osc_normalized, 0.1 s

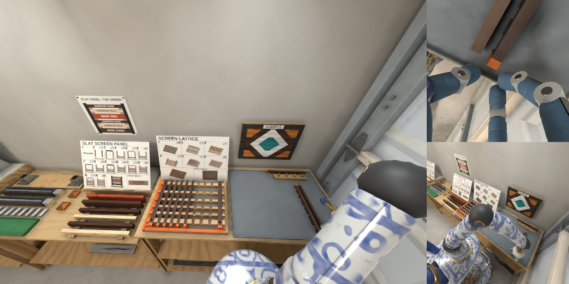R 314 -359 53, 0 0 -100, 0 -100 0, 14, tips 0 -29 147, 8 4 147, -7 4 147. Base. Camera 27 154 748, 80 3 -60, 4 -100 0

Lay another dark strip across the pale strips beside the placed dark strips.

[0.002, 0.000, -0.010, 0.000, 0.000, 0.000, 0.81, 0.000, 0.000, 0.000, 0.000, 0.000, 0.000, 0.000, 0.000, 0.000, 0.000, 0.000, 0.000]
